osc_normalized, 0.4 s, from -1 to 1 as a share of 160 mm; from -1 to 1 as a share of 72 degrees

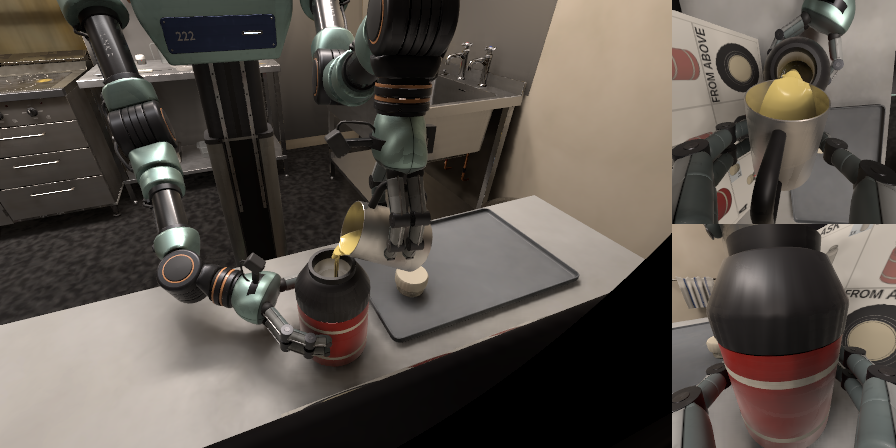R 651 71 61, 49 86 -13, 87 -50 0, 97, tips 0 -58 146, 12 55 147, -12 55 147. L 666 150 207, 12 -7 -99, -99 11 -13, 66, tips 0 43 146, 12 -40 147, -12 -41 147. Base. Camera 975 -17 462, -78 24 -58, 31 95 -1

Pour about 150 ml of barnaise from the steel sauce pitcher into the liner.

[0.000, 0.000, 0.000, 0.000, 0.000, 0.000, -0.29, 0.000, 0.000, 0.000, 0.000, 0.000, 0.000, 0.000, 0.000, 0.000, -0.005, -0.004, 0.000, 0.015, 0.001, 0.000, 0.18, 0.000, 0.000, 0.000, 0.000, 0.000, 0.000, 0.000, 0.000, 0.000, 0.000, 0.000, 0.000]
